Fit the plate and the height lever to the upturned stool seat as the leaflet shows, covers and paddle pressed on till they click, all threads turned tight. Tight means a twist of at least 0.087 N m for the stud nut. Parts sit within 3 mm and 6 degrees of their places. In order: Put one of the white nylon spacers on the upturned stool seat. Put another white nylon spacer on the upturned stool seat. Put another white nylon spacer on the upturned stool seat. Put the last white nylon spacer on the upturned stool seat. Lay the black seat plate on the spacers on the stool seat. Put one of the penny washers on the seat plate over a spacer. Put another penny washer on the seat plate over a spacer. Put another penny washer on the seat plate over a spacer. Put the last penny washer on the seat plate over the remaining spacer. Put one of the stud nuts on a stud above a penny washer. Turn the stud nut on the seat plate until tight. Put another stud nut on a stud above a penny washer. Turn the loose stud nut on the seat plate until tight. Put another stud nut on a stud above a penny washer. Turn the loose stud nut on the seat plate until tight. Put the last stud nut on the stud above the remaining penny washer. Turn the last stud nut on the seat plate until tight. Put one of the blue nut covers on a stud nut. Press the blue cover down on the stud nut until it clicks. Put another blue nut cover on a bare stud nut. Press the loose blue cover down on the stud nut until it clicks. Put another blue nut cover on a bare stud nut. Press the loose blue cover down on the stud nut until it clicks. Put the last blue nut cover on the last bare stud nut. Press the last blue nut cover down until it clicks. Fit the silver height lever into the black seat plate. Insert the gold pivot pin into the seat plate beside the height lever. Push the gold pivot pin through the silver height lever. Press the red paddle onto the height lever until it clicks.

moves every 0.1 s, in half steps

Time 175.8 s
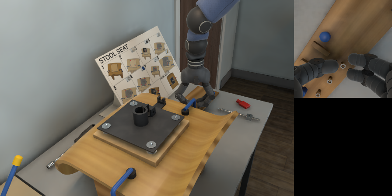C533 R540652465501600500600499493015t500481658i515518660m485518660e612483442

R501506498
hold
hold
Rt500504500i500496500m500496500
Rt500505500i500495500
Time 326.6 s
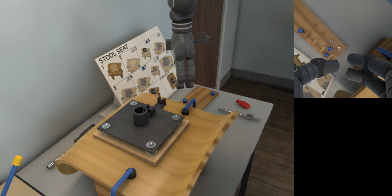C533 R523609434501600498511498401012t500482659i515517660m485516660e623474436

R514600536502458501500
R514596536502458501500
R514596536502458501500
R512582532502464501500
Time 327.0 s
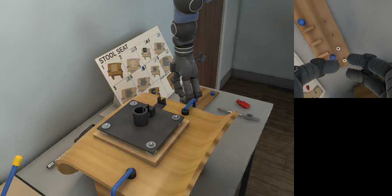C533 R526631443501600499540498408012t500482659i515517660m485516660e618481441

R511572525502468501500
R507556516502478501500
R506542506502488501500
R503522502
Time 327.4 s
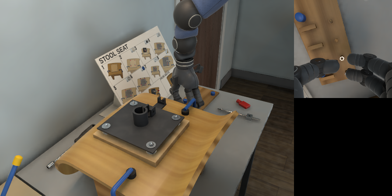C533 R527643446501600499553499415012t500482659i515517660m485516660e613486443

R503506499
hold
hold
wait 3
R499496497
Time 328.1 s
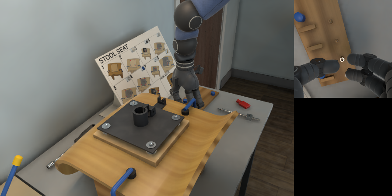C533 R527643446501600500553499415012t500482659i515517660m485516660e613486444

hold
hold
hold
R503514499
R502530501
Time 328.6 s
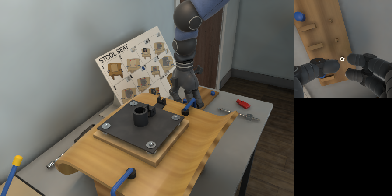C533 R527644446501600500553499415012t500482659i515517660m485516660e612487444

R502536501501500503500
R502532501
R504524498
R501518498
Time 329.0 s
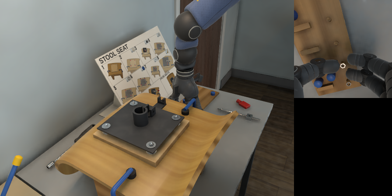C533 R527652446500600500553500415012t500482659i515517660m485516660e610491446

hold
R503500499
hold
hold
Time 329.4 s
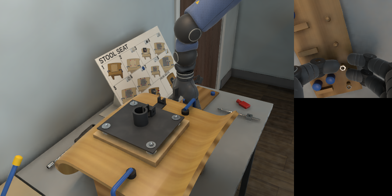C533 R527653446500600500553500415012t500482659i515517660m485516660e609492446

R501496498
hold
Rt500504500i500496500m500496500
Rt500505500i500495500m500495500
Rt500505500m500495500
Rt500504500i500495500m500495500
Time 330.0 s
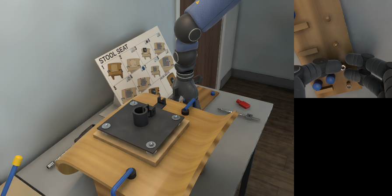C533 R527653446500600500553500415003t500487659i515512660m485512660e609492446

Rt500499500i500495500m500499500
Ri500495500
Rt500501498i500500499m500498498
Rt500504498i500500499m500496498
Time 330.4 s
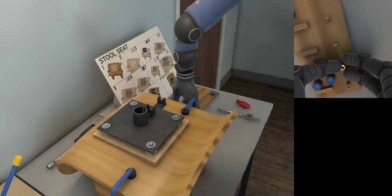C533 R527653446500600500553500415001t500486659i515508660m485511660e609492446

R501494498t500505498i500500499
R501482498
R499466497500498500500m500495497
R491448495500482500500
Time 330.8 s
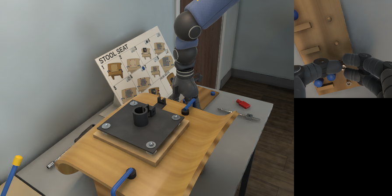C533 R527650446500600500553500415000t500488658i515508659m485512661e610490445

R483436490500462500500m500494497
R475426488500448500500
R467420486500440500500
R463416484500436500500
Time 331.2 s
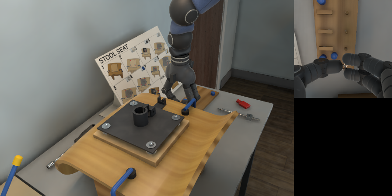C533 R521635444499600500579501439000t500488658i515508659m485512661e610481441

R465414485498436499500
R467416486498438499500
R465416485500436500500
R464416482500436500500
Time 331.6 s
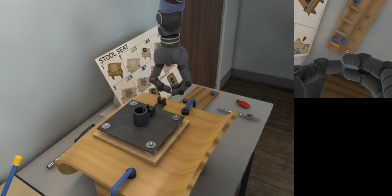C533 R513617441500600500599500483000t500488658i515508659m485512661e607470433

R464418479497438501500
R462420474497436501500
R461424468500436500500
R457430459500436500500
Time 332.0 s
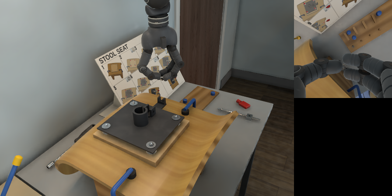C533 R505600436500600500595500531000t500488658i515508659m485512661e603459424

R454438451497436501500e470484480
R455450442497436501500e472504496
R455462435499436502500e465502493
R454474427500436500500e457514503
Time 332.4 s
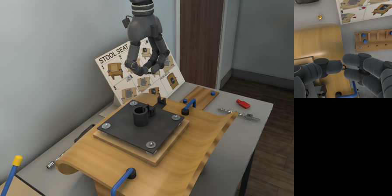C533 R494590424500600500570500571000t500488658i515508659m485512661e597456419

R457484422500438500500e453512501
R460498422498438499500t500503499m500493496
R461502420497436501500e445498480
R462508418497436501500e448522502
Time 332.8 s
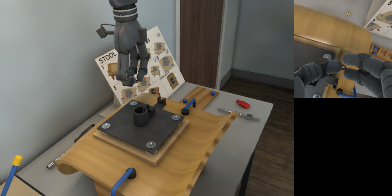C533 R484588407501600500529500596000t500487659i515508659m485512661e586455416

R465512420499438502500e447526504
R465514420499436502500
R463512419497438501500
R467512421497440501500
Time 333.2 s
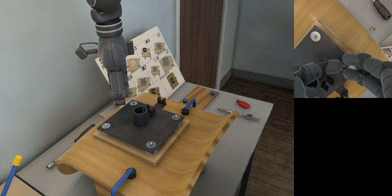C533 R477591392501600500488500599000t500487659i515508659m485512661e574456412

R470514427499446502500
R479518449499462502500
R489520471497480501500
R498514487497492501500
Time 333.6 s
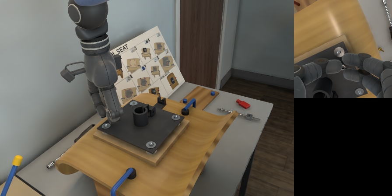C533 R470596378501600500454500589000t500487659i515508659m485512661e565455406

hold
hold
hold
hold
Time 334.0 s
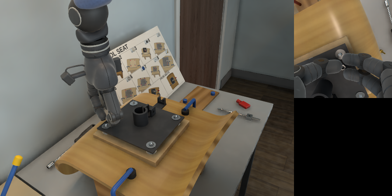C533 R470597378500600500453501588000t500487659i515508659m485512661e565456406

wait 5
R503496499
hold
hold
R496498491496500502500
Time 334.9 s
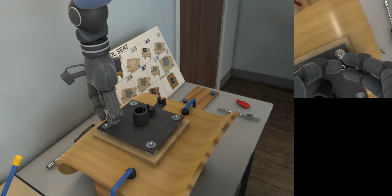C533 R470597378500600500454501589000t500487659i515508659m485512661e565456406

R488498481492500507500
R486498480492500507500
R490498485493500505500
R496498491
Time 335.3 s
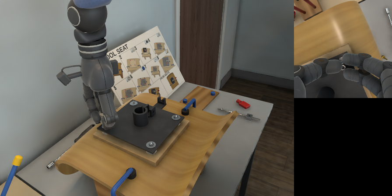C533 R467597375497600494454504589000t500487659i515508659m485512661e565459410

R500498496
hold
R503498499
hold
hold
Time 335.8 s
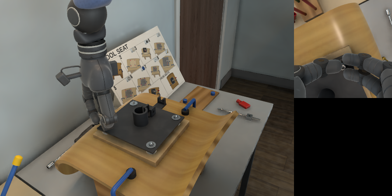C533 R467598374496600493454504588000t500487659i515508659m485512661e565459410

R502498497
R502500497
hold
R503498499
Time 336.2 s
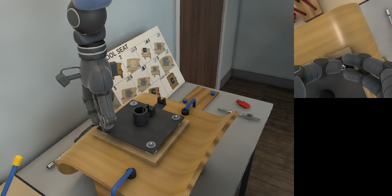C533 R467598374496600494454504588000t500487659i515508659m485512661e565459410

R503498499
Rt500504497m500495497
R503498499
R503498499
hold
R503500499
hold
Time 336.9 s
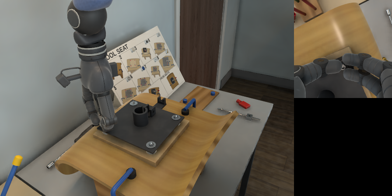C533 R467598374496600494454504588001t500487659i515508659m485512660e565460411

hold
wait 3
R503500499500522500500
R502500501503548499500
R502500504503574499500
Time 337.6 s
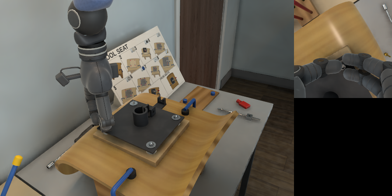C533 R467599375496600495469504595001t500487659i515508659m485512660e565461412

R502500504504592498500
R502498504502600497500
R502498504502600497500
R504498505502600497500
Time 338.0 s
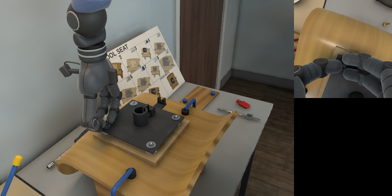C533 R467599376496600499538503592001t500487659i515508659m485512660e564465415

R504498505502602497500
R507498504500600496500
R507498504500600496500
R508498502499600497500
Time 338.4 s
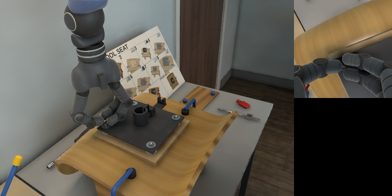C533 R467599377499600500591500541001t500487659i515508659m485512660e562471419

R509498501501598498500
R509498501500598500500
R510498499500598500500
R508496498500596500500
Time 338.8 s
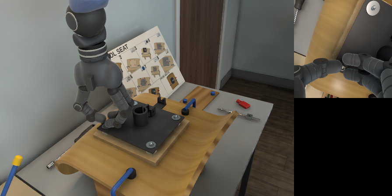C533 R469599377500600500595500470001t500487659i515508659m485512660e562477424

R509496496501596498500
R507498495501596498500
R506498494502596501500
R506498494502596501500
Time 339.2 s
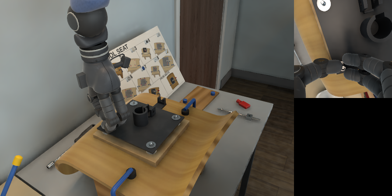C533 R470599376500600500552500415000t500487659i515508659m485512661e562483428

R506498494500596500500
R504498493500596500500
R502498492500596500500
R502498492500596500500
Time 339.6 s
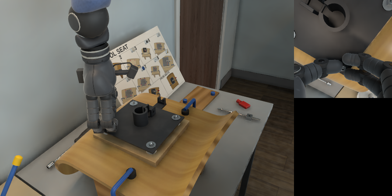C533 R470599375500600500483499401000t500488659i515508659m485513661e561487430

R500498493500596500500
R499498495501594498500
R499498495500596500500
R499498495502594501500
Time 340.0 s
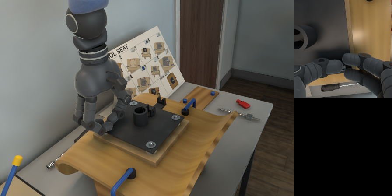C533 R470599374500600500423500437000t500488658i515508659m485513661e560491431

R498498496502592501500e492494493
R497498498500590500500e494486490
R497496498500590500500
R496496500500594500500
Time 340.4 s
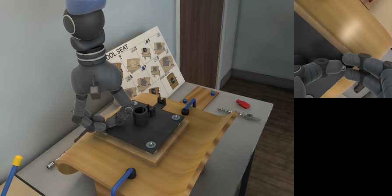C533 R469599373500600500400500491000t500488658i515508659m485513661e558489430

R497496501500584500500
R500496500502548501500
R503498499502514501500
hold
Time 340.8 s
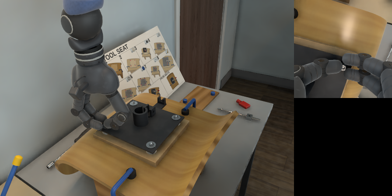C533 R468599373500600500408500538000t500487658i515508659m485513661e558490430

hold
R504496498499494502500t500502499m500496499e501498498
R504496498499486502500t500501500m500499500e503488495
R505496499500466500500t500499500i500501500m500501500
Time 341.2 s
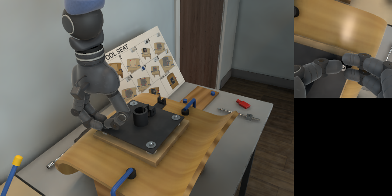C533 R468599373500600500406500534000t500487659i515508659m485513661e558489429

R505496499500446500500t500497500i500503500m500503500
R505496499500426500500t500495500i500504500m500505500
R510498499498412499500i500506501m500503500
R510496499498404499500i500505501m500501499
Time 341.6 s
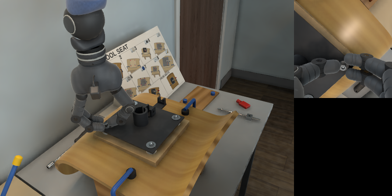C533 R469599373500600500402500482008t500483659i515512659m485516661e559486428

R508496502500402500500i500504501
R508496502500402500500
R508498502500404500500
R507496504500404500500
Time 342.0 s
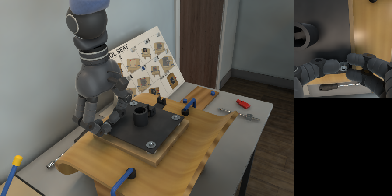C533 R470599374500600500439500421010t500483658i515516660m485516660e561481426

R504496505498404499500
R504496505498404499500
R502498504499402502500
R501496505499402502500
